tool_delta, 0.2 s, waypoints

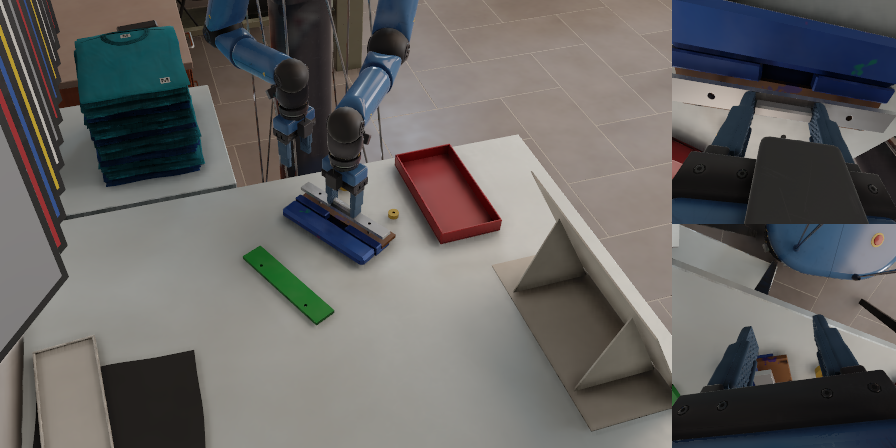R -98 1112 1363, 0 100 0, 66 0 75, 59. L 18 1125 1200, 0 100 0, -75 0 66, 59. Camera 1186, 0 70 71, 100 0 0

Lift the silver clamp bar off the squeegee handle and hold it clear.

R500500500 L500500493500500500489
